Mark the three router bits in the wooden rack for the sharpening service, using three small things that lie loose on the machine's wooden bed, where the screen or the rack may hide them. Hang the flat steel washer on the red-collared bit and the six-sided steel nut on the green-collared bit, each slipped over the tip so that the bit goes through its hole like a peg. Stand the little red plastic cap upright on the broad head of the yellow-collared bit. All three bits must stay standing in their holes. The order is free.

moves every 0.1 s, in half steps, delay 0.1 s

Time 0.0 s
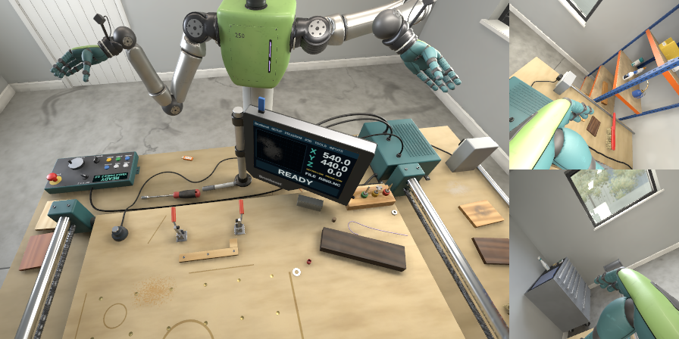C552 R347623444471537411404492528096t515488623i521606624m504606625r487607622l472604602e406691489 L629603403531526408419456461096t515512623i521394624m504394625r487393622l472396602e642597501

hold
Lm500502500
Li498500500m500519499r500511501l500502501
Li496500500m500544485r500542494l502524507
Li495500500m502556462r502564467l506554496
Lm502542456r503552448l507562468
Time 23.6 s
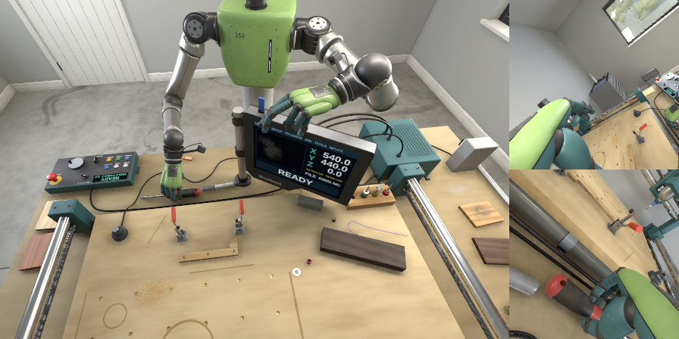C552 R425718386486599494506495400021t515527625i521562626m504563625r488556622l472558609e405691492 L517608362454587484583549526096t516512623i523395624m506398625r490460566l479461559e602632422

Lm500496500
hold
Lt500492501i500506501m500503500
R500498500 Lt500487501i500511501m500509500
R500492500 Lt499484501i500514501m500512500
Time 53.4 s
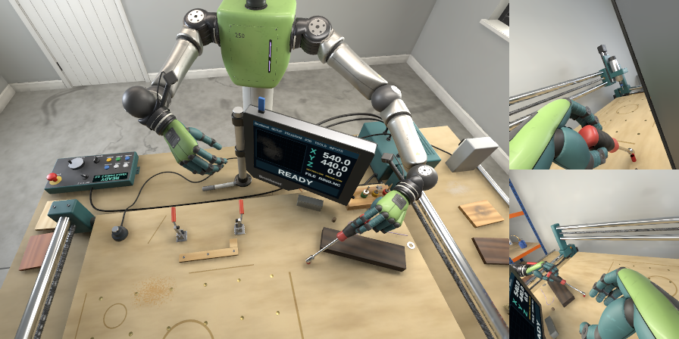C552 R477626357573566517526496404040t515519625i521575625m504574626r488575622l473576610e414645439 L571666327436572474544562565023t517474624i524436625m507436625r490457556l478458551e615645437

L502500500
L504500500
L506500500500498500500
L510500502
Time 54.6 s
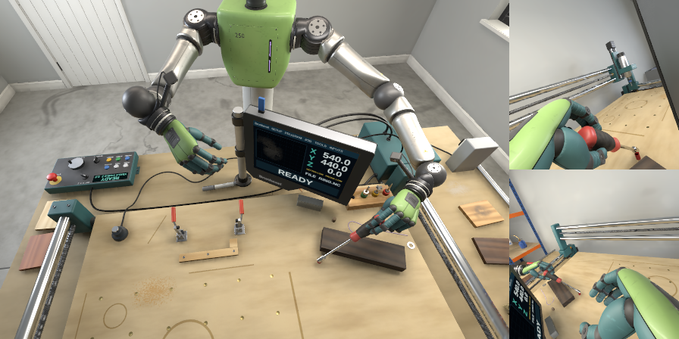C552 R477626357573566517526496404040t515519625i521575625m504574626r488575622l473576610e414645439 L583666327438572469538562568024t516474624i523436625m506435626r490457556l478458551e618644440

L530502500500494500500
L530500500500492500500
L530498500500492500500
L530498500500494498500
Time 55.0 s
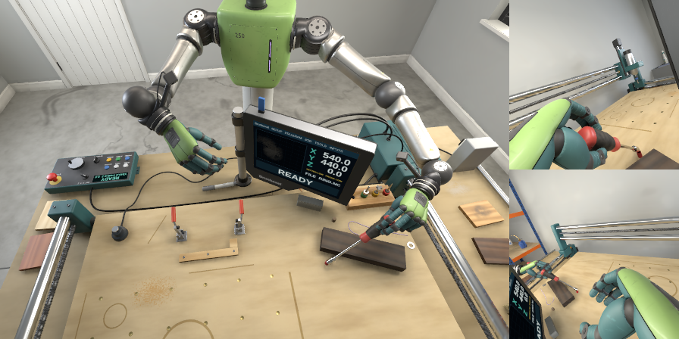C552 R477626357573566517526496404040t515519625i521575625m504574626r488575622l473576610e414645439 L589666327440572465534562570024t516474624i523436625m506435626r490457556l478458551e620644442

L532500500500494498500
L530500498500492500500
L530498498500492500500
L530500498502494500500
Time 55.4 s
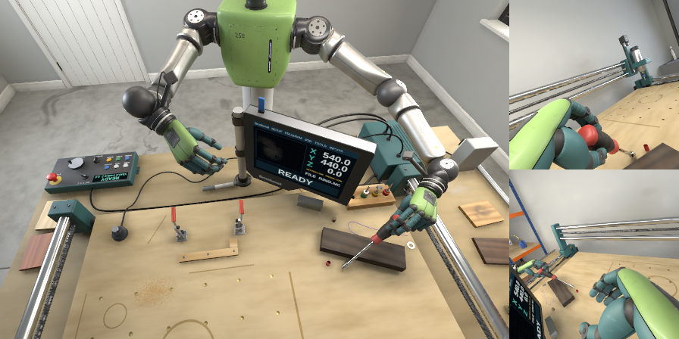C552 R477626357573566517526496404040t515519625i521575625m504574626r488575622l473576610e414645439 L596667327442573462531562572024t515474624i523435625m506435626r490457556l478458551e622643443

L530500500500494500500
L530500500500494500500
L530498498500494500500
L530498498500494500500
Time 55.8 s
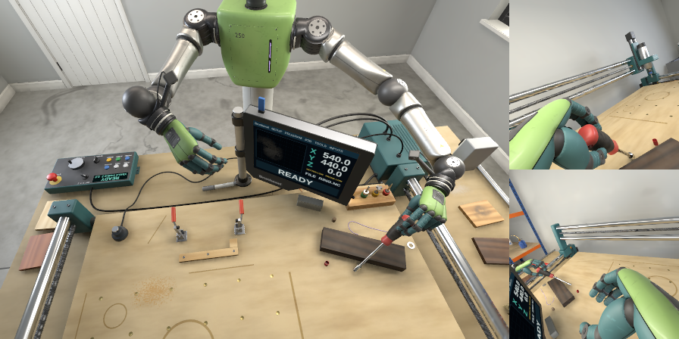C552 R477626357573566517526496404040t515519625i521575625m504574626r488575622l473576610e414645439 L603667326444573460528562574024t515474624i523435625m506435626r490457556l478458551e622642443

L530498498500494500500
L530498498500494500500t500484496m500508497
L530500498500494500500
L530500498500494500500
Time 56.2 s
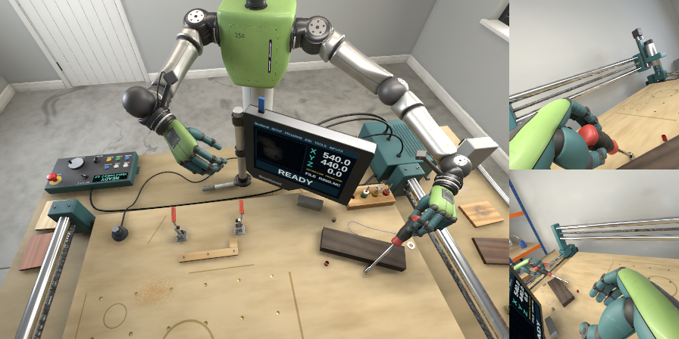C552 R477626357573566517526496404040t515519625i521575625m504574626r488575622l473576610e414645439 L609666326446573458525561575024t515474624i523435625m506435626r490457556l478458551e622642443

L530498498500492500500
L528498498500494500500
L530500498500494500500
L530500496498494500500
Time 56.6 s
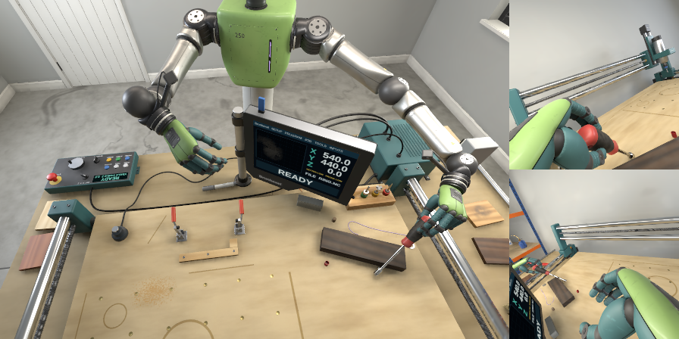C552 R477626357573566517526496404040t515519625i521575625m504574626r488575622l473576610e414645439 L616666325448573456521561576024t514474624i523436625m506435626r490457556l478458551e622641443

L530498496498494500500
L530498498500494500500
L530498498500494500500
L530500498500494498500
